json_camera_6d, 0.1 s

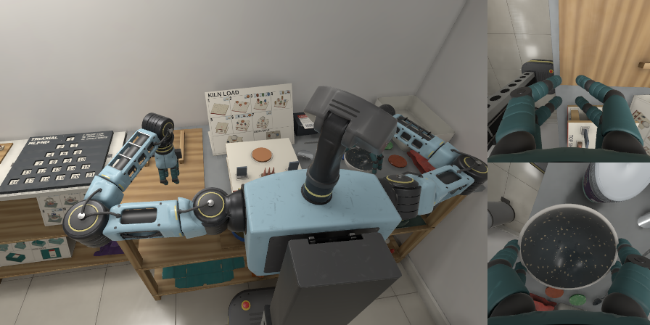R 483 -12 1105, -2 70 72, -64 -56 53, 112, tips 19 -74 125, 19 73 127, -19 73 127, -19 -74 126. L -249 51 924, -2 70 71, -15 -71 69, 19, tips 19 18 131, 19 -18 131, -19 -18 131, -19 18 131. Base. Camera 918, 2 -70 -72
{"right": {"position": [0.483, -0.012, 1.105], "rotation": [-0.772, 0.444, -0.455, -0.635, -0.562, 0.530], "gripper": 0.112, "thumb": [0.019, -0.074, 0.125], "index": [0.019, 0.073, 0.127], "middle": [-0.019, 0.073, 0.127], "ring": [-0.019, -0.074, 0.126]}, "left": {"position": [-0.249, 0.051, 0.924], "rotation": [-0.988, 0.095, -0.124, -0.155, -0.709, 0.688], "gripper": 0.019, "thumb": [0.019, 0.018, 0.131], "index": [0.019, -0.018, 0.131], "middle": [-0.019, -0.018, 0.131], "ring": [-0.019, 0.018, 0.131]}, "base": [0.000, 0.000, 0.000]}

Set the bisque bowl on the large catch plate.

{"right": {"position": [0.458, -0.040, 1.083], "rotation": [-0.746, 0.466, -0.476, -0.666, -0.543, 0.511], "gripper": 0.112, "thumb": [0.019, -0.054, 0.132], "index": [0.020, 0.032, 0.135], "middle": [-0.018, 0.041, 0.135], "ring": [-0.018, -0.039, 0.135]}, "left": {"position": [-0.250, 0.051, 0.924], "rotation": [-0.988, 0.096, -0.123, -0.155, -0.709, 0.688], "gripper": 0.019, "thumb": [0.019, 0.018, 0.131], "index": [0.019, -0.018, 0.131], "middle": [-0.019, -0.018, 0.131], "ring": [-0.019, 0.018, 0.131]}, "base": [0.000, 0.000, 0.000]}
